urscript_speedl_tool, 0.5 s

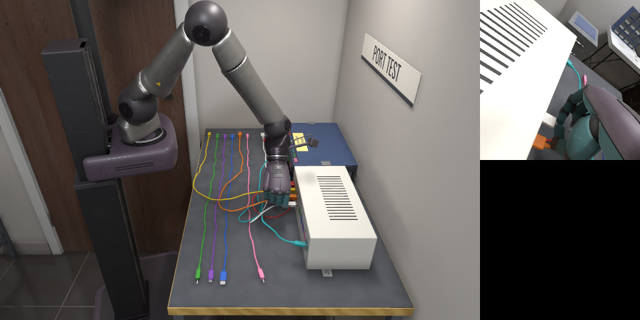R 115 660 807, 2 100 3, -6 3 -100, 0, tips 18 36 106, 20 50 108, 6 45 63, -10 42 56, -22 42 51. Base. Camera 710, -1 52 85, 100 1 0

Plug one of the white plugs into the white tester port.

speedl(in_tool([0.014, -0.004, -0.002, 0.00, 0.00, 0.00]), a=5)
rq_move(255)
set_thumb([0.006, 0.026, -0.023])
set_index([0.009, -0.026, -0.028])
set_middle([0.000, 0.000, 0.002])
set_ring([0.000, 0.000, 0.000])
set_little([0.000, 0.000, 0.000])
set_base([0.000, 0.000, 0.000])
